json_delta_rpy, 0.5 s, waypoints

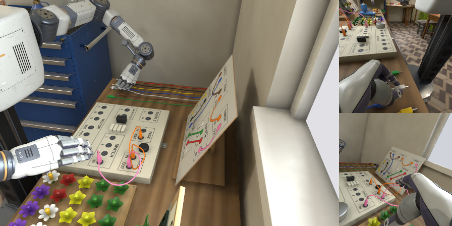R 463 -207 187, 4 56 -83, 67 60 44, 96, tips 15 -12 123, 21 106 124, 4 106 125, -13 107 122, -28 104 102. L 267 370 28, -61 -16 -78, -25 97 0, 0, tips 16 -34 124, 16 -55 125, 7 -44 68, -10 -40 60, -21 -40 55. Base. Camera 850 -546 661, -26 76 -60, 94 34 2

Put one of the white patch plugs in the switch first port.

{"right": {"position": {"x": -0.1, "y": -0.3, "z": 0.0}, "thumb": {"thumb_x": 0.0, "thumb_y": 0.1, "thumb_z": 0.0}, "index": {"index_x": 0.0, "index_y": -0.1, "index_z": 0.0}, "ring": {"ring_x": 0.0, "ring_y": -0.1, "ring_z": 0.0}}, "left": {"position": {"x": 6.7, "y": 1.8, "z": 121.5}, "rotation": {"roll": 4.2, "pitch": -15.2, "yaw": -0.7}, "thumb": {"thumb_x": 0.2, "thumb_y": -13.2, "thumb_z": -4.1}, "index": {"index_x": 2.7, "index_y": 13.0, "index_z": -4.9}, "middle": {"middle_x": 0.0, "middle_y": -1.1, "middle_z": -4.9}, "ring": {"ring_x": 0.0, "ring_y": -1.0, "ring_z": -3.0}, "little": {"little_x": -0.1, "little_y": -1.1, "little_z": -2.7}}}
